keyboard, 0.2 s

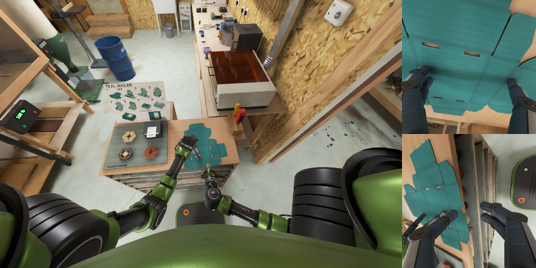R 43 833 240, -3 88 47, 5 47 -88, 40, tips 0 -29 146, 12 28 147, -12 28 146. L -31 865 417, 27 96 5, -26 3 96, 126, tips 0 79 143, 12 -77 145, -12 -74 146. Base. Camera 1761, 0 85 53, 100 0 0

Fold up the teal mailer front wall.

L> a1 s1 thumb 0 1 -1 index 0 -2 -1 middle 0 -3 -1
